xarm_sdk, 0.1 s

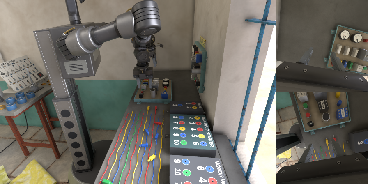R 411 -146 148, 6 20 -98, 96 -27 0, 60. L 563 299 147, 20 -5 -98, -27 -96 0, 60. Base. Camera 313 -1071 555, 5 90 -43, 99 -10 -8
right.set_servo_cartesian([411.1, -146.1, 147.7, -180.0, -11.8, 74.1])
right.set_gripper_position(463)
left.set_servo_cartesian([563.1, 298.5, 146.6, -180.0, -11.9, -15.5])
left.set_gripper_position(461)
base.move(0.0, 0.0, 0.0)

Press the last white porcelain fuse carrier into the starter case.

finish()
